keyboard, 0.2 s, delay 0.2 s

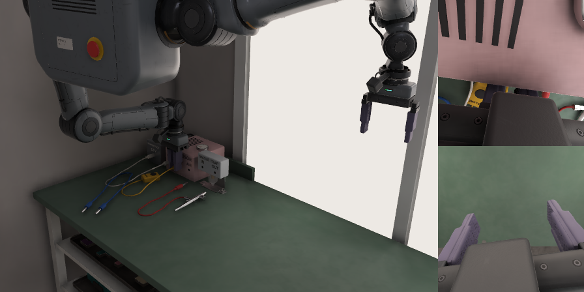R 401 418 1117, 0 100 0, 82 0 -57, 94. L -147 738 1610, 1 100 0, 71 0 -71, 18. Base. Camera 784, 0 38 92, 100 -1 0

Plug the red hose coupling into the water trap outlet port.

L> a1 r5 z11
